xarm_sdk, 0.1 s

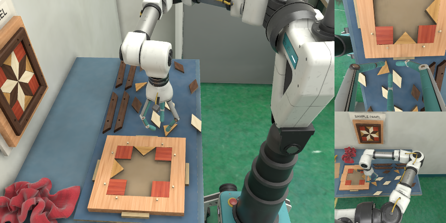R 400 -68 63, 0 -5 -100, 84 -55 3, 39, tips 0 -26 200, 23 13 200, -22 13 200. Base. Camera 336 621 799, 4 -72 -70, -100 -4 -2
arm.set_servo_cartesian([399.7, -67.6, 63.3, 178.3, 2.3, 56.8])
arm.set_gripper_position(190)
arm.move_thumb(0.0, -25.7, 199.5)
arm.move_index(22.7, 13.2, 199.5)
arm.move_middle(-22.1, 13.1, 199.6)
base.move(0.0, 0.0, 0.0)

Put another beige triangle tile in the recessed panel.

arm.set_servo_cartesian([377.9, -96.1, 55.0, 180.0, 0.4, 56.0])
arm.set_gripper_position(189)
arm.move_thumb(0.0, -25.3, 199.5)
arm.move_index(22.2, 12.8, 199.5)
arm.move_middle(-22.2, 13.1, 199.5)
